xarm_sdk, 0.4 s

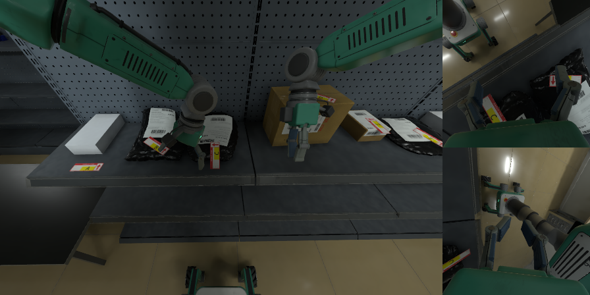R 400 -203 152, -53 0 -85, -85 1 53, 23. L 440 127 90, -13 35 -93, 29 91 30, 116. Base. Head 0 45. Camera 126 -1 458, 70 0 -71, 0 -100 0
right.set_servo_cartesian([399.6, -202.7, 151.8, 147.9, 0.0, -90.5])
right.set_gripper_position(169)
left.set_servo_cartesian([439.6, 126.5, 90.2, 162.2, -12.5, 166.1])
left.set_gripper_position(850)
base.move(0.0, 0.0, 0.0)
head.move(-0.1, 45.0)

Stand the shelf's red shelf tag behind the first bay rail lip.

right.set_servo_cartesian([399.6, -202.7, 151.9, 147.9, -0.1, -90.5])
left.set_servo_cartesian([470.4, 51.6, 111.0, 172.1, 1.6, 172.9])
base.move(0.0, -0.1, 0.0)
